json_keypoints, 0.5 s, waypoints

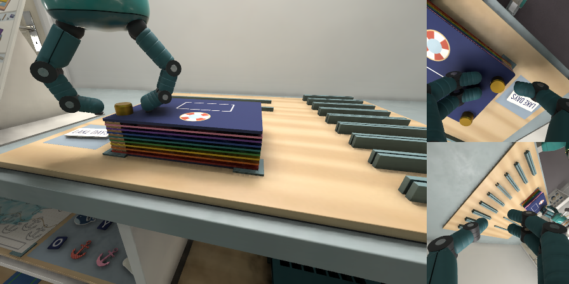R 517 -361 1016, -6 59 -80, -73 52 44, 27, tips 0 -23 145, 12 22 146, -12 21 146. L 361 176 838, 0 -1 -100, -58 82 -1, 40, tips 0 29 129, 12 -28 131, -12 -28 131. Base. Head 13 25. Camera 180 21 896, 88 21 -42, 23 -97 0
{"right": {"points": [524.2, -432.1, 1112.6, 534.1, -373.2, 1005.9, 499.8, -348.5, 1026.8], "thumb": [0.0, -22.8, 145.3], "index": [11.5, 21.6, 146.4], "middle": [-11.5, 21.4, 146.2]}, "left": {"points": [361.5, 177.5, 958.3, 344.0, 200.7, 838.0, 378.5, 151.7, 838.5], "thumb": [0.0, 28.9, 129.2], "index": [11.5, -28.0, 130.5], "middle": [-11.5, -28.1, 130.5]}, "base": [0.0, 0.0, 0.000], "head": [0.232, 0.434]}

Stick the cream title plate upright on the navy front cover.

{"right": {"points": [523.4, -432.9, 1113.3, 533.2, -373.8, 1006.7, 499.2, -349.3, 1027.4], "thumb": [0.0, -22.9, 145.0], "index": [11.5, 21.7, 146.3], "middle": [-11.5, 21.5, 146.2]}, "left": {"points": [362.3, 177.9, 996.3, 343.1, 200.1, 876.1, 379.5, 152.3, 876.5], "thumb": [0.0, 29.0, 129.1], "index": [11.5, -27.5, 131.0], "middle": [-11.5, -28.6, 130.7]}}
